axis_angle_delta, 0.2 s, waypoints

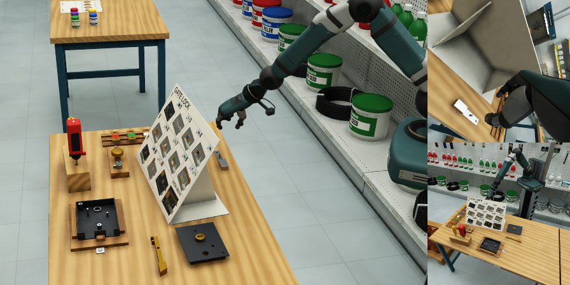R 674 24 169, 19 -33 -93, 87 49 0, 26, tips 15 18 124, 15 75 126, 6 44 74. Base. Camera 95 1688 1080, 31 -82 -48, -93 -37 3

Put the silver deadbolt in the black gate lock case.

position: 3.2 -2.6 -4.7; rotation: -0.54 -0.26 -0.80 1.9; gripper: 2.6; thumb: 0.0 0.0 0.0; index: 0.0 -0.1 0.0; middle: 0.0 0.0 0.0
